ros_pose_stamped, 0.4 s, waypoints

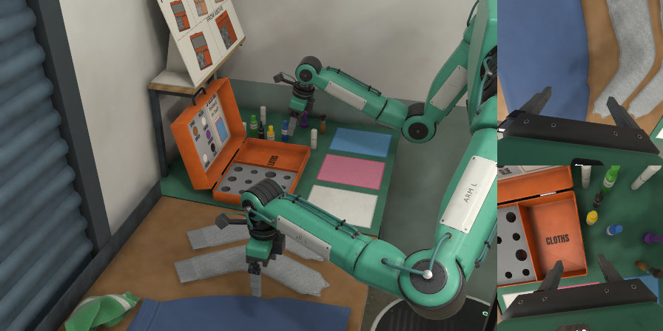R 629 -249 115, 21 0 -98, 0 -100 0, 69. L 522 419 115, 0 0 -100, 0 -100 0, 110. Base. Camera 251 1264 999, 28 -78 -55, -95 -32 -3
right_pose: {position: {x: 0.6286, y: -0.2488, z: 0.1154}, orientation: {x: 0.994, y: 0.000, z: 0.108, w: 0.002}}
right_gripper: {position: 0.0687}
left_pose: {position: {x: 0.5224, y: 0.4191, z: 0.1148}, orientation: {x: 1.000, y: 0.000, z: -0.001, w: 0.001}}
left_gripper: {position: 0.1100}
base: {forward: 0.0000, left: 0.0000, turn_left: 0.000}

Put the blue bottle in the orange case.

right_pose: {position: {x: 0.6492, y: -0.3116, z: 0.1128}, orientation: {x: 0.982, y: 0.005, z: 0.186, w: 0.005}}
right_gripper: {position: 0.0476}
left_pose: {position: {x: 0.5224, y: 0.4194, z: 0.1145}, orientation: {x: 1.000, y: 0.000, z: -0.001, w: 0.001}}
base: {forward: 0.0001, left: 0.0002, turn_left: 0.000}
